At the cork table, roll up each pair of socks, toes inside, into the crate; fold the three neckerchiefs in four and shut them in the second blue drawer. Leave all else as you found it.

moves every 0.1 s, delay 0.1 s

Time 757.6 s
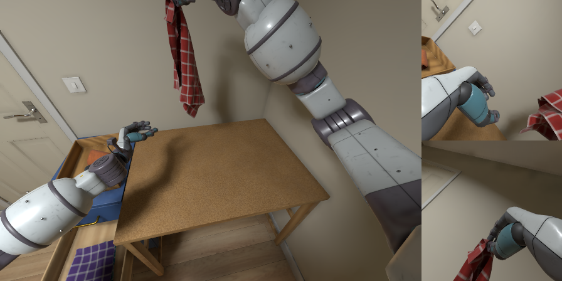C541 R469497420450553569468415542000t523552651i529571654m506570654e589565343 L431605397568508573574495433039t521472653i530412654m506412655e353610243 E488541

R496490498501496501500 L517500518510506490500e549551503
R495490498501496500500 L518501519510506490500t500501500e554550506
R495491498501496500500 L519502519510506490500e558547509
R495490498500495501500 L520501520510506490500i500499500m500499500e561541512
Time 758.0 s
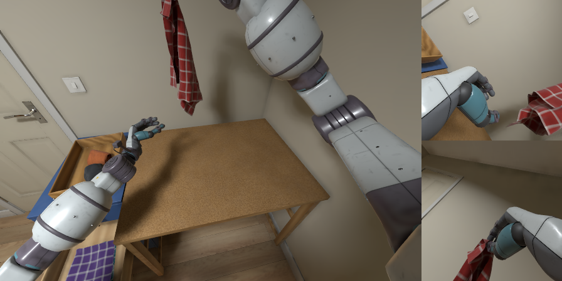C541 R467494420446552566467414540000t523552651i529571654m506570654e589563344 L437604404574489566566495425040t521472653i530411654m506411655e371629245 E488541

R495490498500495501500 L521499520510506490500e561534516
R496490498501496501500 L522500521509506490500
R495491497501496501500 L522501521509506490500
R495491497501496501500 L521500521509506490500t500501500e553514524
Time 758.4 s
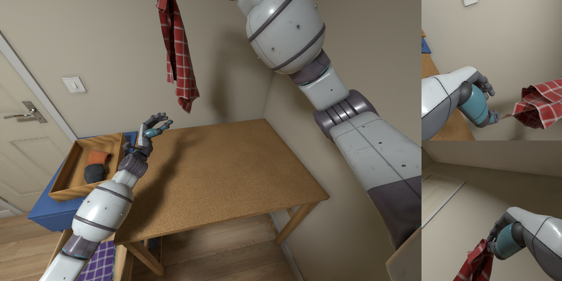C541 R465490418441551563465414537000t523552651i529571654m506570654e588560344 L446604411577470557559497419042t521473653i530411654m506411655e393643251 E488541

R496493498 L518500517508505492500
R497495499500498500500 L512499512505503494500
R498498499500498500500 L506500506502502497500
hold
